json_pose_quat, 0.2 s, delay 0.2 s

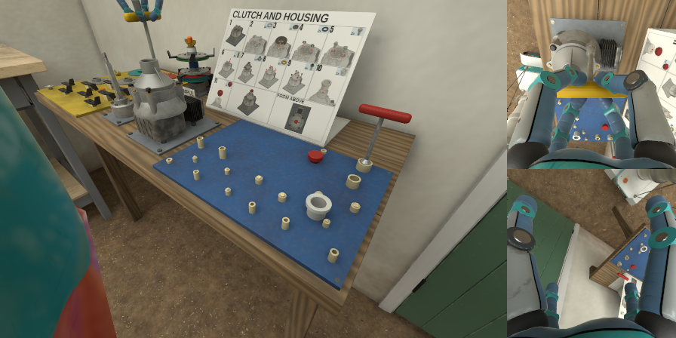R 383 -249 1301, 0 0 -100, 0 100 0, 126, tips 0 -73 123, 72 0 123, 0 72 123, -72 0 123. L 358 654 1060, 0 1 -100, 56 83 0, 18, tips 0 15 122, 16 0 122, 0 -17 122, -16 0 122. Base. Head 47 37. Camera 135 64 1089, 54 58 -61, 73 -68 0
{"right": {"position": [0.383, -0.249, 1.301], "rotation": [0.001, 0.000, -1.000, 0.000], "gripper": 0.126, "thumb": [0.000, -0.073, 0.123], "index": [0.072, 0.000, 0.123], "middle": [0.000, 0.072, 0.123], "ring": [-0.072, 0.000, 0.123]}, "left": {"position": [0.358, 0.654, 1.060], "rotation": [0.003, -0.291, -0.957, -0.003], "gripper": 0.018, "thumb": [0.000, 0.015, 0.122], "index": [0.016, 0.000, 0.122], "middle": [0.000, -0.017, 0.122], "ring": [-0.016, 0.000, 0.122]}, "base": [0.000, 0.000, 0.000], "head": [0.823, 0.653]}

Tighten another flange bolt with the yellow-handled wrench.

{"left": {"position": [0.358, 0.653, 1.061], "rotation": [0.000, 0.167, -0.986, -0.005], "gripper": 0.004, "thumb": [-0.002, -0.002, 0.112], "index": [-0.001, 0.006, 0.113], "middle": [-0.008, 0.003, 0.111], "ring": [0.008, 0.006, 0.107]}, "head": [0.822, 0.652]}
